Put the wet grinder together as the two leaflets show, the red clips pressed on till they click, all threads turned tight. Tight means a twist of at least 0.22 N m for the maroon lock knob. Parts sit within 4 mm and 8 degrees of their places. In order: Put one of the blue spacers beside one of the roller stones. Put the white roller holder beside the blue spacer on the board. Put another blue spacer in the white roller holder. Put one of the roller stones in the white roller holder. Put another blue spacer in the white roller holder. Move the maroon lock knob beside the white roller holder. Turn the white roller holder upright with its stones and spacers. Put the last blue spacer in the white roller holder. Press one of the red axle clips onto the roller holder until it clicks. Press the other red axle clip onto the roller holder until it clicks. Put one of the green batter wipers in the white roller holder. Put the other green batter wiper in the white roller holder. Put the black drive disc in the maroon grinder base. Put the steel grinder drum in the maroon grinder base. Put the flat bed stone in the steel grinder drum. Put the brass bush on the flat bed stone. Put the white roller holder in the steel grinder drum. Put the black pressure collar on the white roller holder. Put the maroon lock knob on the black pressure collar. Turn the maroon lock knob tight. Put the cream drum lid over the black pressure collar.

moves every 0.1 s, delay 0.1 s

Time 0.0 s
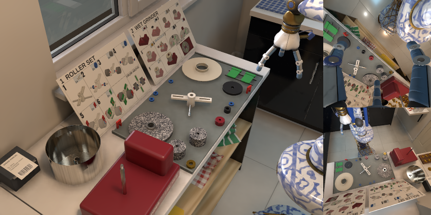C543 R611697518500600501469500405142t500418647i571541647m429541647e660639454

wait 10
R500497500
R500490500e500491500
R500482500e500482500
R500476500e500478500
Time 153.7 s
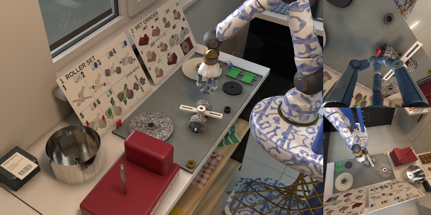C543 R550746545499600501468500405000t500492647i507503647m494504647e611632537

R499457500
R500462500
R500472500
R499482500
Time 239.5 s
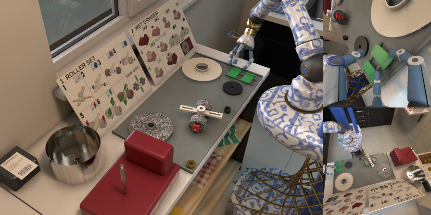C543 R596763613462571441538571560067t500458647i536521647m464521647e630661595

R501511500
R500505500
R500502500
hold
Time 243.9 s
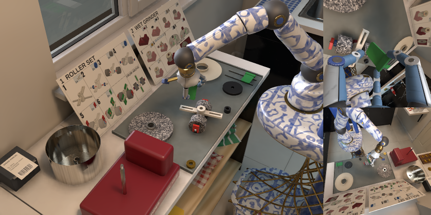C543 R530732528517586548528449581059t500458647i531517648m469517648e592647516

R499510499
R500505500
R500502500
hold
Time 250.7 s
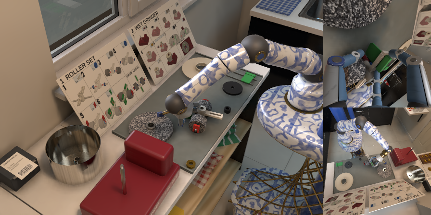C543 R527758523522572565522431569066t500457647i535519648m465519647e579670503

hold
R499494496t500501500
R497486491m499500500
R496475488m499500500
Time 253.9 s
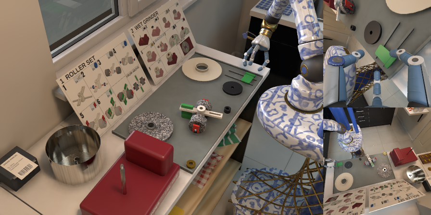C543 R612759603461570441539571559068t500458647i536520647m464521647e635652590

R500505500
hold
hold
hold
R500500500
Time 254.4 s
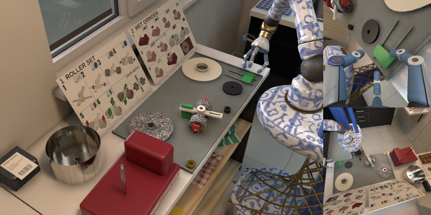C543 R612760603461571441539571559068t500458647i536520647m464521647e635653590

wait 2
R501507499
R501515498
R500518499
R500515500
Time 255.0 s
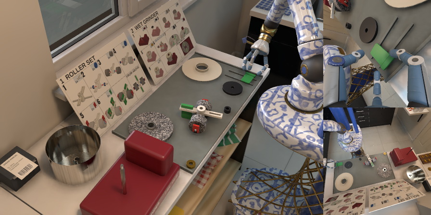C543 R612764603461571441539571559068t500458647i536520647m464521647e635655592

R500510500
R500505500
hold
hold
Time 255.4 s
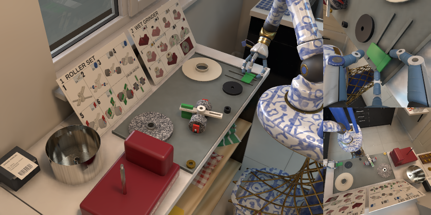C543 R612768603461571441539571559068t500458647i536520647m464521647e635658594

hold
Ri491496500m509495500
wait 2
Ri492496499m508497499
Ri488495498m512496499
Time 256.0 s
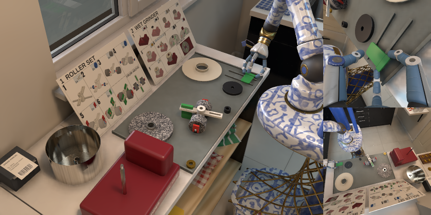C543 R612768603461571441539571559061t500458647i532518647m468517647e635658594

Ri485495496m515496497
Ri481496495m518496496
Ri479497494m520497494
Ri478499494m521498494
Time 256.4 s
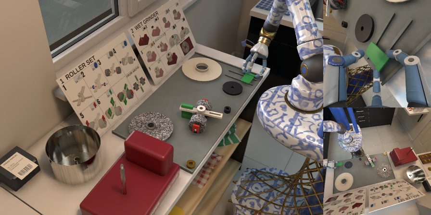C543 R612768603461571441539571559059t500458647i531515647m469516648e635658594

hold
hold
hold
hold
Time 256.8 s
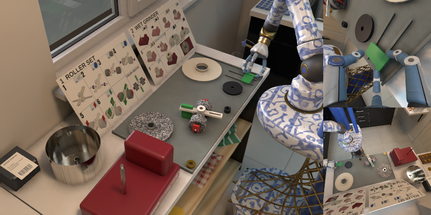C543 R612768603461571441539571559058t500458647i531516647m469516648e635658594

R500492500
R500484499
R499474497501498501500
R496467495502495504500
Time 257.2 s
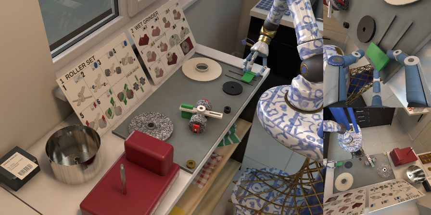C543 R612765603461571441539571559058t500458647i531516647m469516648e635655592

R492459489504490508500
R488454484505485511500
R486455480506482513500
R485461479507480514500
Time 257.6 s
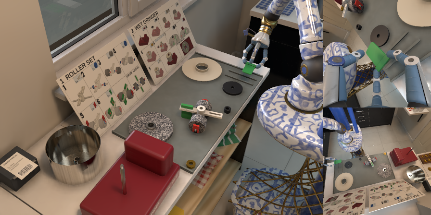C543 R608746597462571440519569570058t500458647i531516647m469516648e637641579

R485471478507480515500
R485480478507479515500
R485488478507479515500
R485493478507480515500
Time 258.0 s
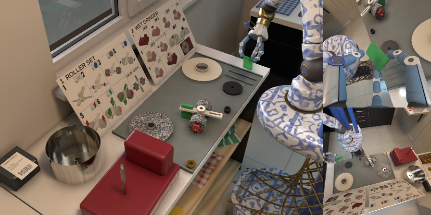C543 R602735588466570437482561577058t500458647i531516647m469516648e638635570

R484496478507480515500
R484496478507480515500
R485496477507480515500
R486496477508480514500
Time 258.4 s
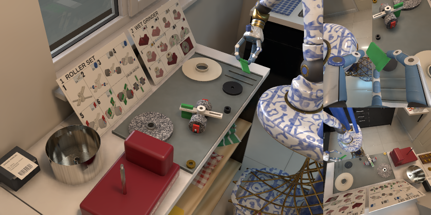C543 R596733579470570435451547574058t500458647i531516647m469516648e637633566

R485496478508480514500
R484495478507480515500
R485496478507480515500
R485496478508480515500
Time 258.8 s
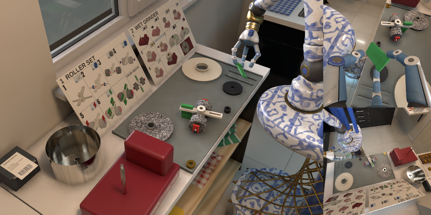C543 R589731568475572435420522556058t500458647i531516647m469516648e637630560

R485496477508480515500
R485495477507480515500
R485495478507481514500
R485495478508480515500
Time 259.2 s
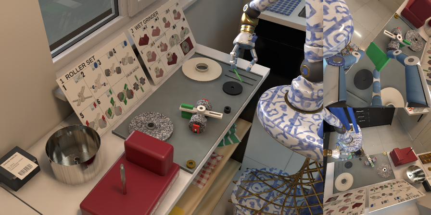C543 R584730560478574436406501534058t500458647i531516647m469516648e636629555

R485496477508480515500
R485496477507480515500
R485496477507480515500
R485497478508480515500
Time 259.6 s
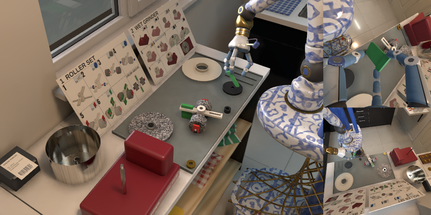C543 R577728549481577439403475499058t500458647i531516647m469516648e636627549

R485499478508480515500
R485500478508480515500
R485501477507481515500
R486502477507481514500
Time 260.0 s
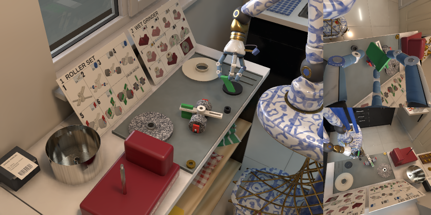C543 R571728540481579442414459471058t500458647i531516647m469516648e636626546

R486503477508480515500
R485504477508480515500
R485505477508480515500
R486506478507480515500
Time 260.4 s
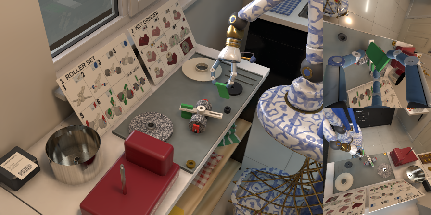C543 R565730531481582446437447443058t500458647i531516647m469516648e634626543

R487507480507482513500
R489508483506485511500
R492511489504491508500
R497513495502496504500
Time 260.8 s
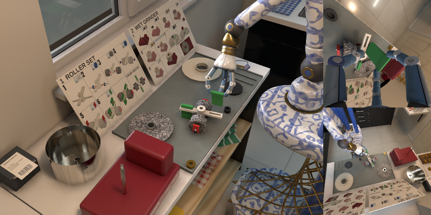C543 R558734521479583449468445423058t500458647i531516647m469516648e630627545

R500510499
R500506500
hold
hold
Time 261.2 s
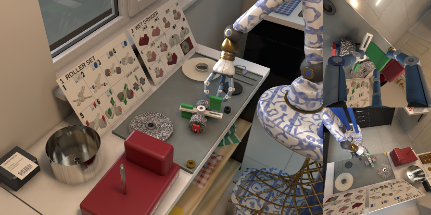C543 R558737521478584449471445422058t500458647i531516647m469516648e628628547

hold
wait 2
R501504499
R502508499500501501500
R502509499
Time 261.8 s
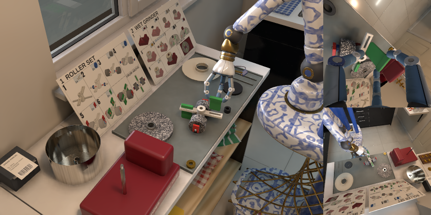C543 R558739520478584450471445422058t500458647i531516647m469516648e628628547

R502508500
R501505500
hold
hold
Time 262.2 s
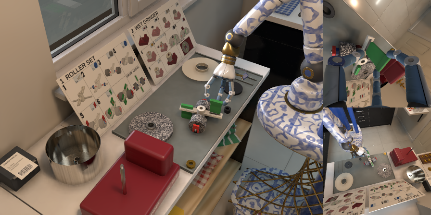C543 R559741520477583450471445422058t500458647i531516647m469516648e627629549

hold
R500501500
R500503500499500500500
R500504500
R499504499
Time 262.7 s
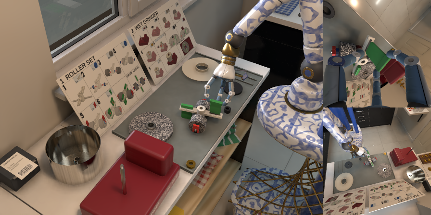C543 R559742520477583449471444422058t500458647i531516647m469516648e626629549

R500504499499499501500
R500504500497500501500
R501504503495500502500
R500500500500500500500
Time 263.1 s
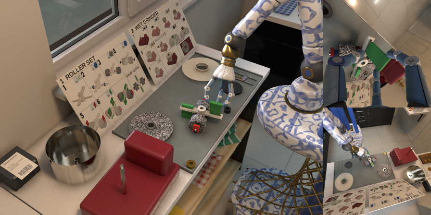C543 R559744520477582447471442424059t500458647i531516647m469517648e625631552

R499499499502500499500
R499500498501500500500
hold
hold
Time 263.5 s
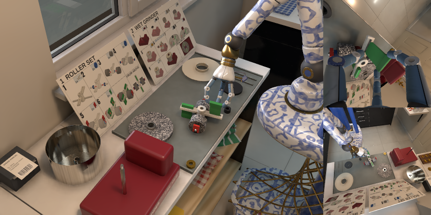C543 R558744520476581447472442424059t500458647i531517647m469517648e625631553

hold
hold
hold
R500496500499500500500
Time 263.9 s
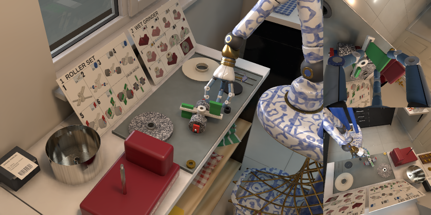C543 R559744520476581447472442424059t500458647i531517647m469517648e625631553

R500491499
R500488499
R500488500499501501500
R500492500498502502500
